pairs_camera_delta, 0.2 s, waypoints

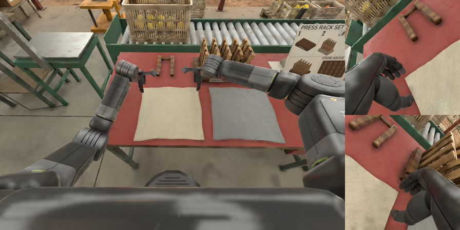R 134 -168 727, 0 53 85, -2 -85 53, 48, tips 14 16 125, 21 78 126, 4 79 126, -12 79 122, -27 81 109. L -168 -162 750, 0 53 85, 2 85 -53, 48, tips 15 -15 124, 21 -79 125, 4 -78 125, -12 -79 122, -27 -81 110. Base. Head 0 57. Camera 1415, 0 -53 -85

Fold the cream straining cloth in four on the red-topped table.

R: position x=+1 y=+11 z=+38 rotation rx=+0.3 ry=+0.0 rz=+0.1 grip=+1 thumb thumb_x=+0 thumb_y=+0 thumb_z=+0 index index_x=+0 index_y=+0 index_z=+0 ring ring_x=+0 ring_y=+0 ring_z=+0 little little_x=+0 little_y=+0 little_z=+0 | L: position x=+1 y=+10 z=+20 rotation rx=+0.1 ry=+0.0 rz=+0.0 thumb thumb_x=+0 thumb_y=+0 thumb_z=+0 index index_x=+0 index_y=+0 index_z=+0 middle middle_x=+0 middle_y=+0 middle_z=+0 ring ring_x=+0 ring_y=+0 ring_z=+0 little little_x=+0 little_y=+0 little_z=+0 | base forward=+0 left=+0 turn_left=+0.0 | head pan=+0.1 tilt=+0.0
